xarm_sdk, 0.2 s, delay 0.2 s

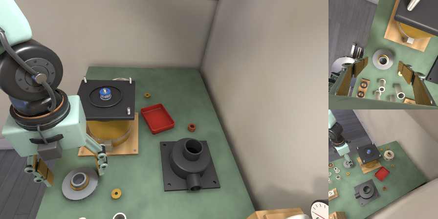R 510 -412 78, 0 0 -100, 19 -98 0, 118. Camera 250 -584 581, 70 -14 -70, -10 -99 9
arm.set_servo_cartesian([510.0, -411.6, 78.5, 179.9, 0.0, 10.9])
arm.set_gripper_position(572)

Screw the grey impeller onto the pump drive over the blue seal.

arm.set_servo_cartesian([509.6, -411.2, 38.7, 179.9, 0.0, 10.9])
